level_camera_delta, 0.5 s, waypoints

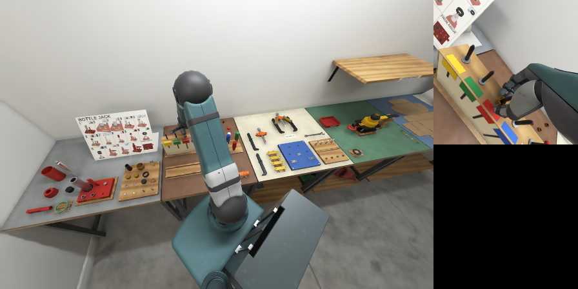R -211 704 631, 3 100 -6, -42 7 91, 21, tips 15 28 125, 22 65 126, 4 65 126. Base. Head -46 52. Camera 866, 0 79 62, 100 0 0

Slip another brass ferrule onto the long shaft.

R540452540501510500502t500499500i500500500m500502500 B500500500 E501500
